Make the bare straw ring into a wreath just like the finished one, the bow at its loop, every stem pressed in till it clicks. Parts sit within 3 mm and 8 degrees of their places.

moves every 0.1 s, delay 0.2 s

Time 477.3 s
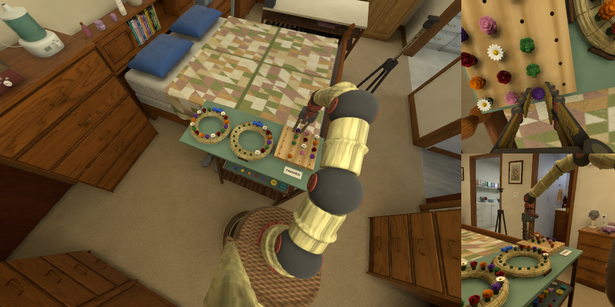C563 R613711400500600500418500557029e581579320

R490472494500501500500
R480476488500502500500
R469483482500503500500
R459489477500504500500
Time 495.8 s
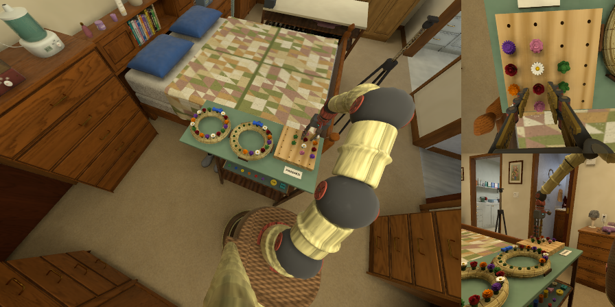C563 R623709383500600500409500541042e586570311

R499507499
hold
hold
R500498499501500500483
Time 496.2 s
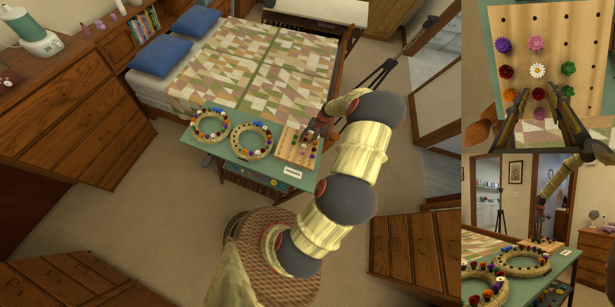C563 R623714382500600500409500541042e587574312

R500499499
hold
hold
hold
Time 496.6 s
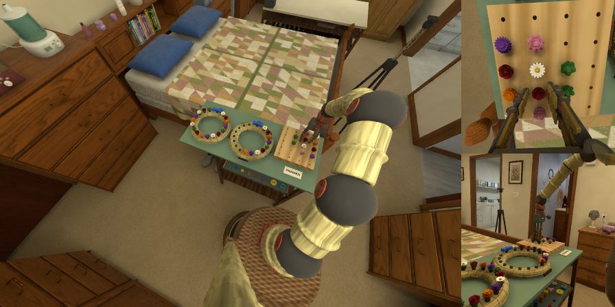C563 R623714383500600501409499541042e587574312

hold
hold
hold
R499497499500500500494
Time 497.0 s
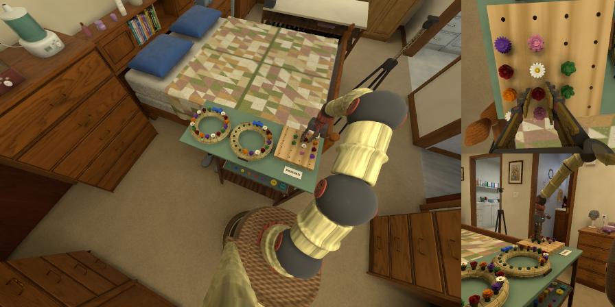C563 R623714382500600501409499541029e587574312

R499493499
R500488499
R500480499
R499475499
R495471499500499500500
